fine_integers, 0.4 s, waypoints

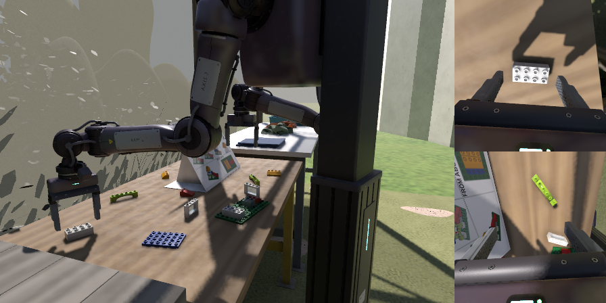R 391 -197 912, 0 0 -100, -93 -36 0, 110. L 424 441 784, 0 0 -100, 8 100 0, 86. Base. Camera -350 677 1106, 67 -71 -19, -73 -68 -1
39056,-19691,91221,25937,-17720,4,11000,42355,44062,78426,1327,31378,-46,8634,0,0,0

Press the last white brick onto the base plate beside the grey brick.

39055,-19690,91223,25950,-17730,13,11000,42269,43948,76189,1324,31372,-45,8224,-13,3,0
